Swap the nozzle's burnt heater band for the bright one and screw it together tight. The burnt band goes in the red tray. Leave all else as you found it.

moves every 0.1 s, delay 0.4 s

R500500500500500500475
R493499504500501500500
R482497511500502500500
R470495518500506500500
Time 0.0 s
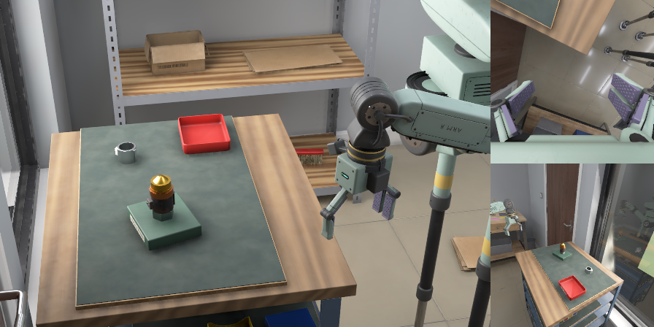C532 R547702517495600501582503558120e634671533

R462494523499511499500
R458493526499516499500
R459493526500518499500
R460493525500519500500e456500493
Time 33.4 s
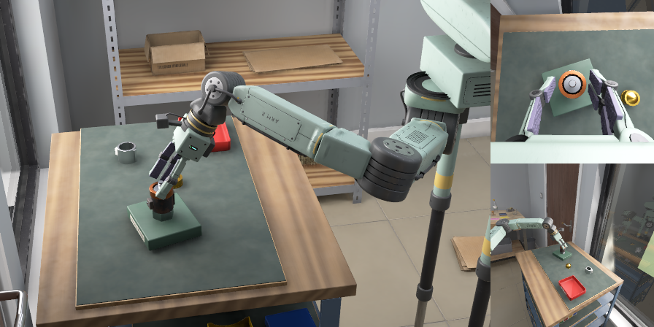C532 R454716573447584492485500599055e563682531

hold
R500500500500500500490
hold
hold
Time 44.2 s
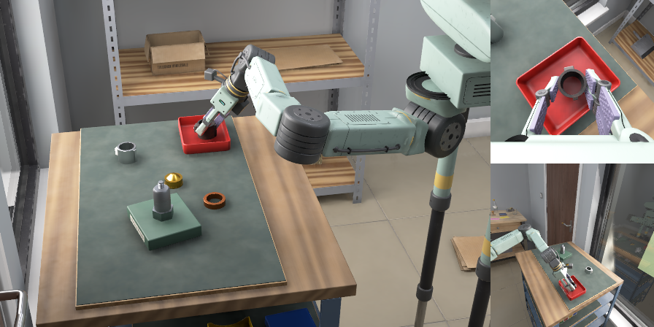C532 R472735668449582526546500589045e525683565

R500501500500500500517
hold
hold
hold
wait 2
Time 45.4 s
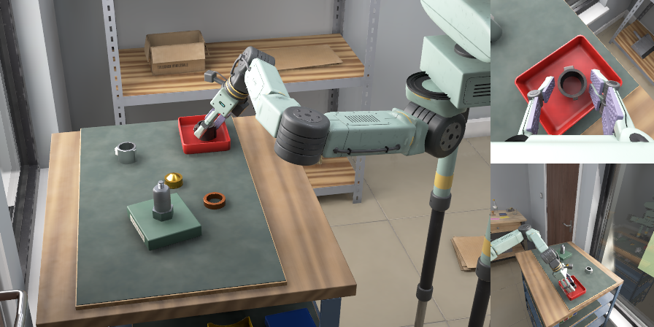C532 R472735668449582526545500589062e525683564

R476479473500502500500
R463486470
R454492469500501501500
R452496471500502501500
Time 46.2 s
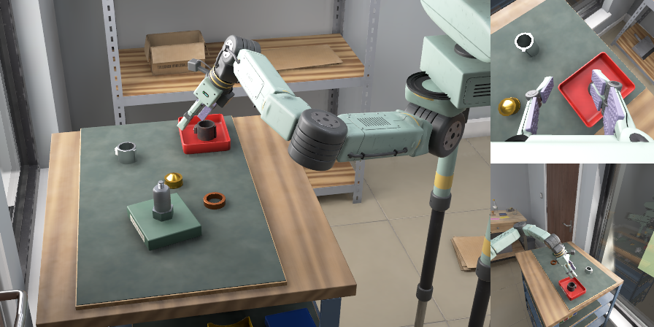C532 R461721653449582528548500588066e532681555

R469507488
R481507495
R491506500
R495504501
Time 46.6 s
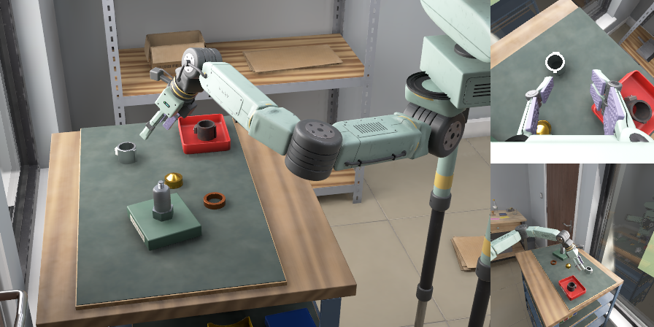C532 R440722642450581530550499587066e530687556

R498502501
hold
hold
hold
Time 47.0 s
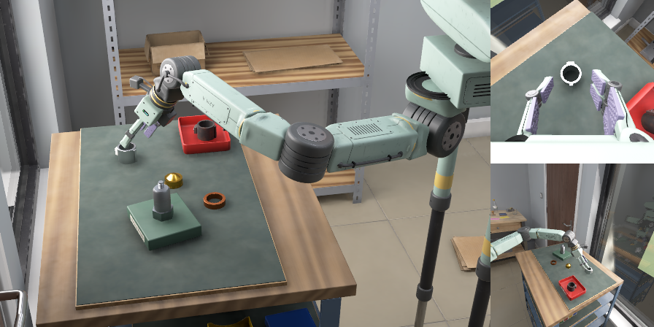C532 R431725638450581530551500586066e527690559

R496509501
R493517503
R490520505
R490518506
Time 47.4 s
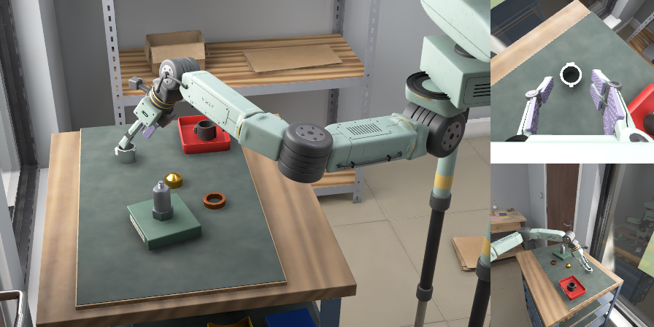C532 R430726639449581530551500586066e527690560

R492514505
R495509504
R497506503
R498504501
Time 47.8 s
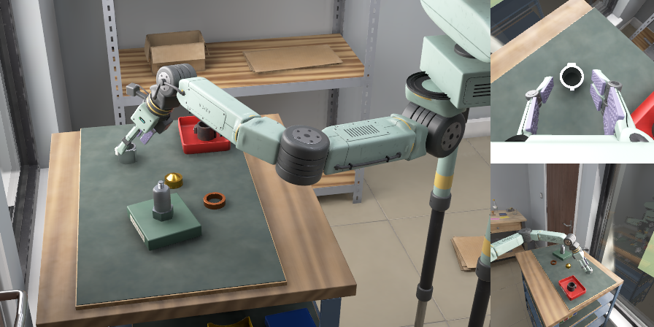C532 R428731640449581530551500586066e525693561

R499502500
hold
hold
R500500500500500500472
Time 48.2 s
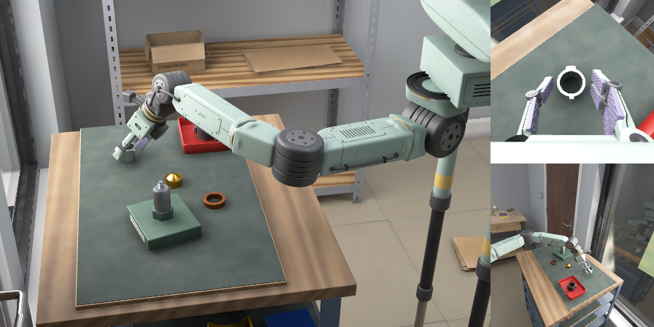C532 R425736641449581530551500586066e524695564

hold
hold
hold
hold
hold
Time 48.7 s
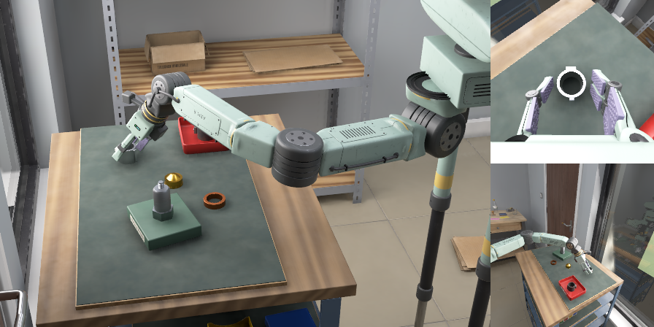C532 R425736642449581530551500586066e523695564

hold
hold
R500500500500500500490
hold
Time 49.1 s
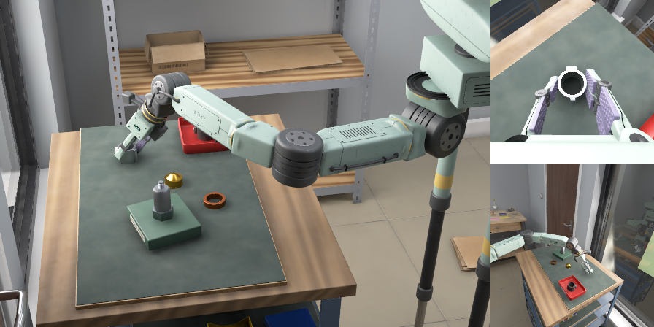C532 R425736641449581530551500586046e523695564

hold
hold
hold
R501488497
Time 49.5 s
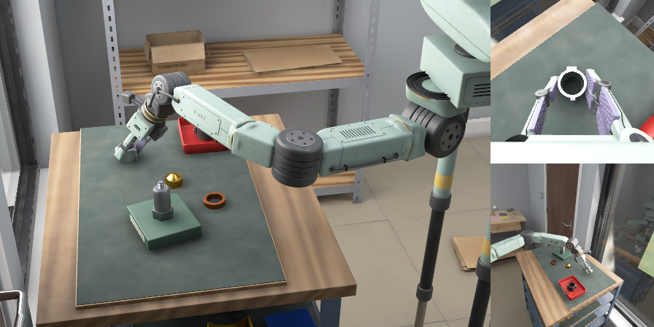C532 R425736641449581530551500586045e523695564

R503476492500499500500
R509467480500495500500
R514466469500491500500
R516468460500489500500
R517472458500488500500
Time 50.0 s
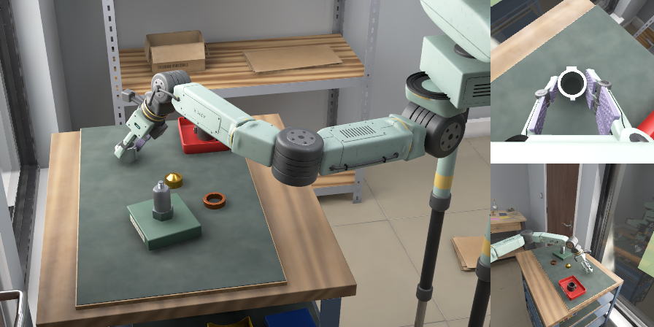C532 R425733641449581530550500586045e524695564

R519474455500486500500
R520476455500486499500
R520477453500487499500
R519480453500487500500
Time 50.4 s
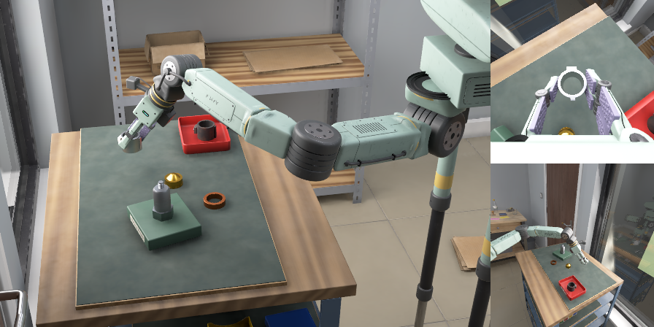C532 R431720627445581523539500592045e530687556

R519482452500486500500
R520483452500486500500
R521485451500487499500
R521489452500487499500e528496484
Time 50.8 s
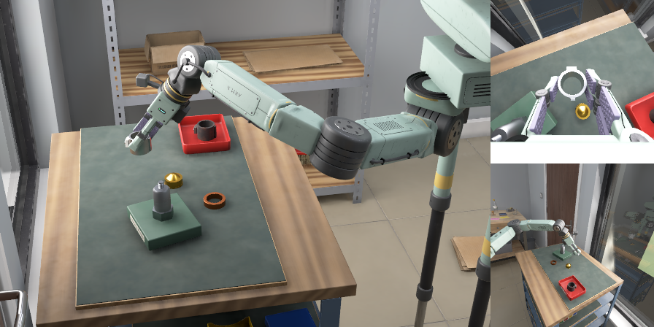C532 R439710608442581512520500598045e542679546

R519494455500489500500
R516500461500492500500
R510506474500495500500
R506509487
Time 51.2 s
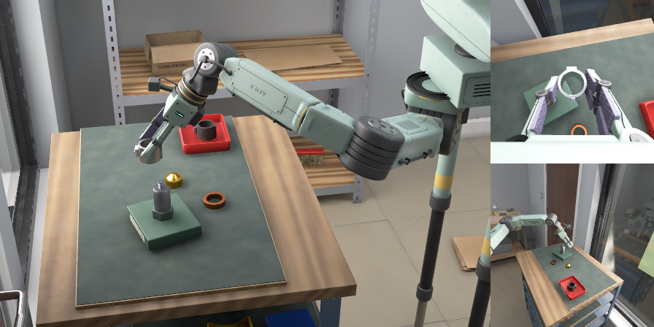C532 R448703587441581500500500600045e555674538

R502509495
R500506498
hold
hold
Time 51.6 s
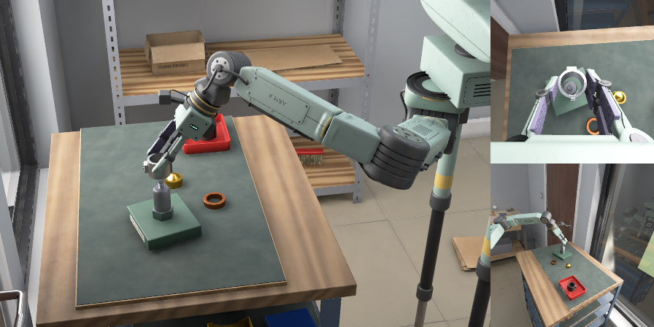C532 R454704573441581494490499599045e565675532

hold
R501497500
R501496500
R500508500
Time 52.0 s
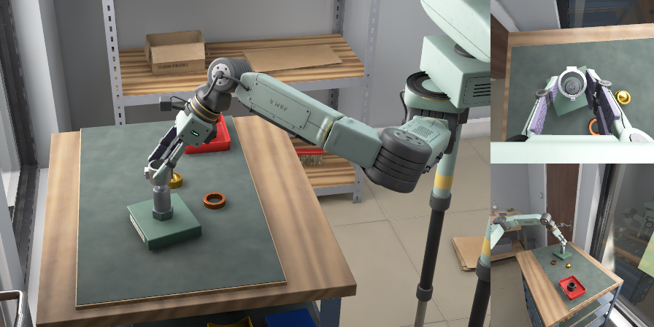C532 R454706572441581494490500599045e566677531

R500522500
R500533500
R500534500
R500529500
R500521500
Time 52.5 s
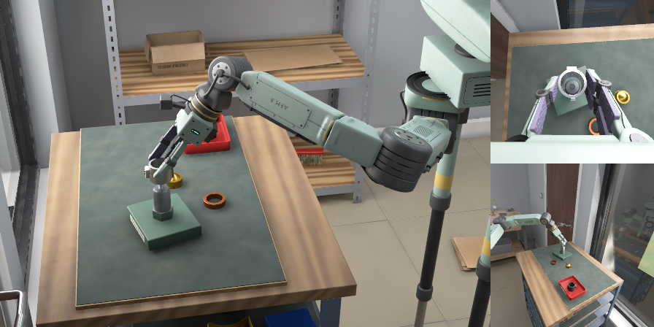C532 R455706572441581494490500599045e566677531

R501514500
R501509500
hold
hold
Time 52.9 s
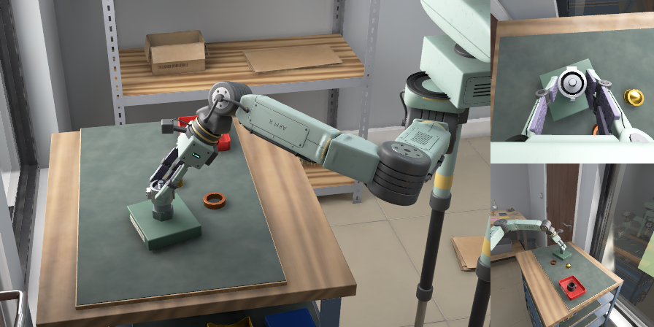C532 R454720572441581494490500599045e567683529

hold
R500501500500500499516
hold
hold
